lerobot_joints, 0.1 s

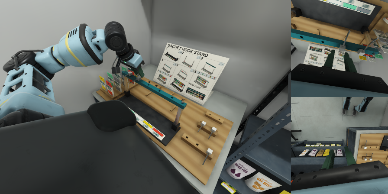R joints 127 41 -83 116 -69 101 -123, 392 -163 1149, 0 0 -100, -34 94 0, 32. L joints 140 95 -103 124 80 -82 37, 417 476 1102, 48 6 -87, -14 99 -1, 30. Torso joints 464. Base. Head 51 41. Camera 129 66 1389, 47 58 -66, 78 -63 0
{"right_j1.pos": 127.3, "right_j2.pos": 41.4, "right_j3.pos": -83.3, "right_j4.pos": 115.8, "right_j5.pos": -69.4, "right_j6.pos": 100.5, "right_j7.pos": -123.0, "right_grip.pos": 29, "left_j1.pos": 139.7, "left_j2.pos": 94.7, "left_j3.pos": -103.2, "left_j4.pos": 123.7, "left_j5.pos": 80.3, "left_j6.pos": -82.3, "left_j7.pos": 37.0, "left_grip.pos": 27, "t1.pos": 464.0, "forward.pos": 0.0, "left.pos": 0.0, "turn_left.pos": 0.0, "pan.pos": 51.3, "tilt.pos": 41.5}

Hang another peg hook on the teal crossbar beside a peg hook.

{"right_j1.pos": 127.3, "right_j2.pos": 41.5, "right_j3.pos": -83.3, "right_j4.pos": 115.8, "right_j5.pos": -69.5, "right_j6.pos": 100.5, "right_j7.pos": -123.1, "right_grip.pos": 29, "left_j1.pos": 139.4, "left_j2.pos": 90.0, "left_j3.pos": -100.8, "left_j4.pos": 127.8, "left_j5.pos": 81.4, "left_j6.pos": -84.9, "left_j7.pos": 45.3, "left_grip.pos": 27, "t1.pos": 464.0, "forward.pos": 0.0, "left.pos": 0.1, "turn_left.pos": 0.0, "pan.pos": 51.2, "tilt.pos": 41.5}
